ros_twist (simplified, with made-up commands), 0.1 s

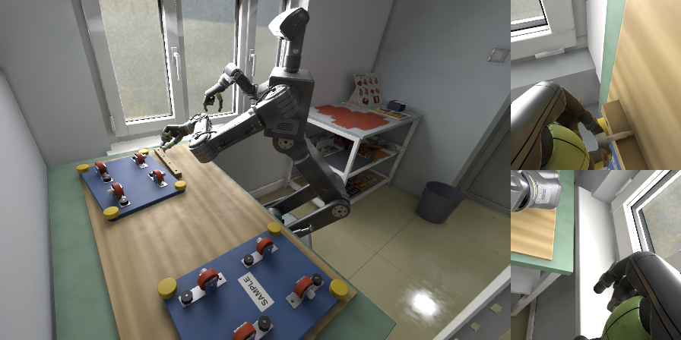R 406 -181 174, 0 0 -100, 94 34 0, 35, tips 15 12 124, 15 81 125, 6 44 74, -10 40 66, -21 39 60. L 565 92 54, 42 74 -53, -87 49 0, 3, tips 16 -33 124, 16 -60 125, 7 -44 66, -10 -41 58, -22 -41 53. Base. Camera 43 1021 565, 7 -85 -52, -99 -13 8

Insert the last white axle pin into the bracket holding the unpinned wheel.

right_twist: {linear: {x: 0.000, y: 0.000, z: 0.000}, angular: {x: 0.00, y: 0.00, z: 0.00}}
right_gripper: {position: 0.035}
right_thumb: {thumb_x: 0.000, thumb_y: 0.000, thumb_z: 0.000}
right_index: {index_x: 0.000, index_y: 0.000, index_z: 0.000}
right_middle: {middle_x: 0.000, middle_y: 0.000, middle_z: 0.000}
right_ring: {ring_x: 0.000, ring_y: 0.000, ring_z: 0.000}
right_little: {little_x: 0.000, little_y: 0.000, little_z: 0.000}
left_twist: {linear: {x: 0.000, y: -0.003, z: 0.078}, angular: {x: -0.04, y: 0.03, z: 0.00}}
left_gripper: {position: 0.000}
left_thumb: {thumb_x: 0.000, thumb_y: 0.000, thumb_z: 0.000}
left_index: {index_x: 0.000, index_y: 0.000, index_z: 0.000}
left_middle: {middle_x: 0.000, middle_y: 0.000, middle_z: -0.014}
left_ring: {ring_x: 0.000, ring_y: 0.000, ring_z: 0.000}
left_little: {little_x: 0.000, little_y: 0.000, little_z: 0.000}
cmd_vel: {linear: {x: 0.000, y: 0.000}, angular: {z: 0.00}}
